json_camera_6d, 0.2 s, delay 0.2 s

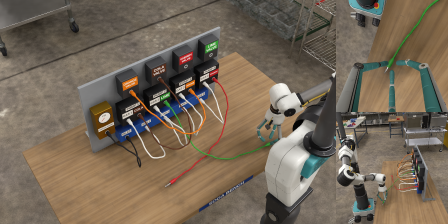R 465 128 1876, 1 68 73, -45 -65 61, 27, tips 0 -19 199, 18 11 199, -17 10 199. Base. Camera 1492, -1 -69 -73
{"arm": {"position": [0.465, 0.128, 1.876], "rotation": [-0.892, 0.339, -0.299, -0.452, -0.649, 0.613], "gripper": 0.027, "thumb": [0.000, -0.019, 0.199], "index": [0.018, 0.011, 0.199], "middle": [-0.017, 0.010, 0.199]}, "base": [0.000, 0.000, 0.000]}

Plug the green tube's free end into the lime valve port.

{"arm": {"position": [0.465, 0.143, 1.893], "rotation": [-0.893, 0.338, -0.298, -0.450, -0.650, 0.612], "gripper": 0.025, "thumb": [0.000, -0.019, 0.200], "index": [0.017, 0.010, 0.200], "middle": [-0.017, 0.010, 0.199]}, "base": [0.000, 0.000, 0.001]}
